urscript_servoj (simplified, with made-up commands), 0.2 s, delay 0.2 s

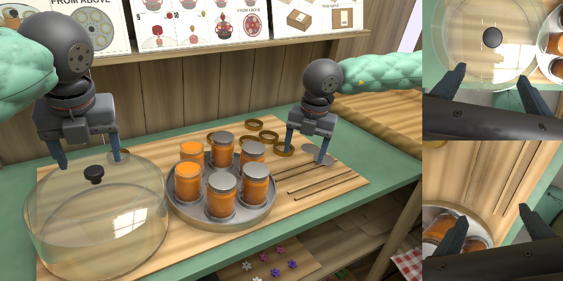R joints 111 51 -104 122 -78 85 -56, 638 -187 124, 0 1 -100, -82 -57 0, 79. L joints 118 66 -97 120 100 -91 45, 656 329 251, 20 -4 -98, -18 -98 0, 80. Torso joints 497. Base. Camera 191 332 559, 74 -39 -54, -45 -89 3
right: servoj([1.9319, 0.8944, -1.8081, 2.1340, -1.3607, 1.4830, -0.9757])
right: rq_move(73)
left: servoj([2.0587, 1.1483, -1.6962, 2.1024, 1.7527, -1.5919, 0.7778])
left: rq_move(71)
set_torso([0.497])
set_base([0.000, 0.000, 0.0000])

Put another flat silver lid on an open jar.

right: servoj([1.8967, 1.0462, -1.8563, 2.0793, -1.4357, 1.4860, -1.1757])
left: servoj([2.0572, 1.1487, -1.6973, 2.1023, 1.7512, -1.5910, 0.7773])
set_torso([0.498])
set_base([0.000, 0.000, -0.0002])
